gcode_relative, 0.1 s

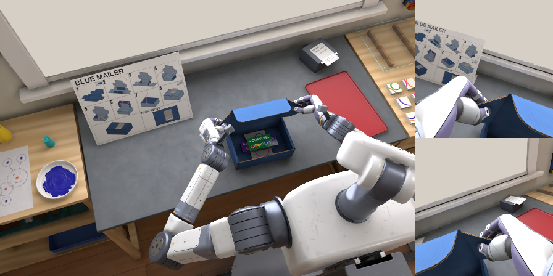R 535 -126 178, 44 64 -63, 84 -54 4, 0, tips 15 42 124, 22 54 125, 4 55 125, -13 56 122, -27 52 109. L 533 163 179, 45 -63 -63, -83 -55 -4, 0, tips 14 -38 125, 18 -49 125, 5 -50 126, -13 -52 122, -28 -49 109. Base. Camera -97 369 1349, 44 -11 -89, -24 -97 0

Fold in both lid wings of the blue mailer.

T1 G91 G1 X-3.6 Y3.6 Z-0.3 A0.2 B0.4 C-3.8 S0.0
T2 G91 G1 X-4.2 Y-2.5 Z-0.1 A-0.1 B0.1 C3.7 S0.0
